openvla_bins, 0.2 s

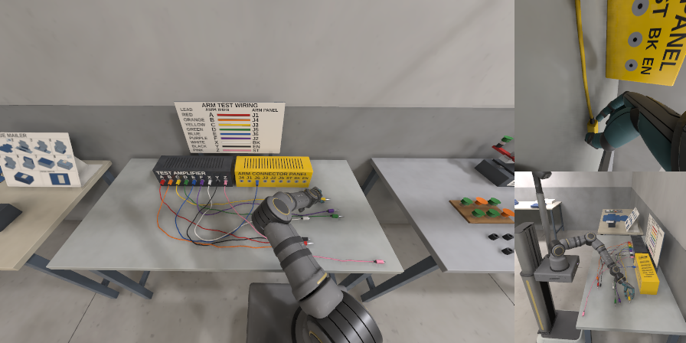R 334 139 928, 71 50 50, -1 -70 71, 14, tips 13 21 104, 12 59 105, 5 37 62. Base. Camera 760, 0 -71 -70

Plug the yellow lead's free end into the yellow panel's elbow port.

128 128 128 128 128 128 33 128 130 128 128 125 128 128 128 128 128 128 128
